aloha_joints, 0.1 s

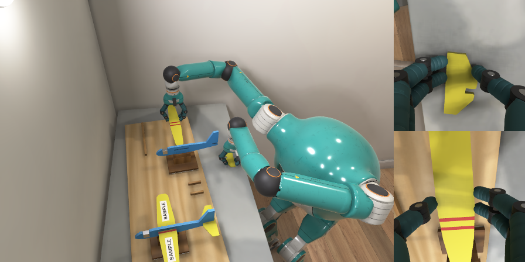R joints 139 128 -97 101 -78 102 23, 354 -563 123, 0 3 -100, -93 36 1, 44, tips 0 -36 145, 12 25 146, -12 26 147. L joints 139 -6 -78 80 -79 80 91, 232 -271 17, -3 -5 -100, 92 -40 -1, 29, tips 0 24 145, 12 -22 146, -12 -23 146. Torso joints 329. Base. Camera 825 348 1022, -39 -60 -70, -84 54 1
[2.420, -0.107, -1.369, 1.401, -1.384, 1.394, 1.594, 0.23, 0.000, 0.024, 0.145, 0.012, -0.022, 0.146, -0.012, -0.023, 0.146, 2.434, 2.238, -1.691, 1.763, -1.358, 1.786, 0.408, 0.35, 0.000, -0.036, 0.145, 0.012, 0.025, 0.146, -0.012, 0.026, 0.147, 0.329, 0.000, 0.000, 0.000]

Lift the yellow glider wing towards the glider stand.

[2.418, -0.107, -1.369, 1.399, -1.382, 1.394, 1.592, 0.24, 0.000, 0.026, 0.146, 0.012, -0.026, 0.147, -0.012, -0.025, 0.147, 2.434, 2.238, -1.691, 1.763, -1.358, 1.786, 0.408, 0.23, 0.000, -0.030, 0.145, 0.012, 0.023, 0.146, -0.012, 0.021, 0.146, 0.329, 0.000, 0.000, 0.000]
